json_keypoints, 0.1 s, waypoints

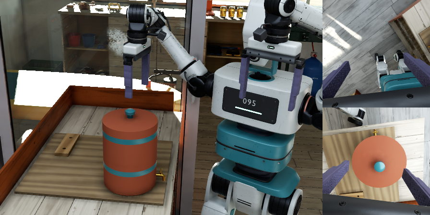R 347 -340 398, 0 0 -100, 98 21 0, 128. L 416 146 501, 0 0 -100, 0 -100 0, 128. Base. Camera 1486 490 945, -77 -49 -40, -55 84 3
{"right": {"points": [346.9, -340.3, 518.3, 274.4, -355.8, 398.4, 418.8, -324.7, 398.1]}, "left": {"points": [415.6, 145.6, 621.1, 415.8, 71.5, 501.2, 415.5, 219.5, 501.0]}, "base": [0.0, 0.0, 0.000]}

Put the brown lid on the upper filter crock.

{"done": true}
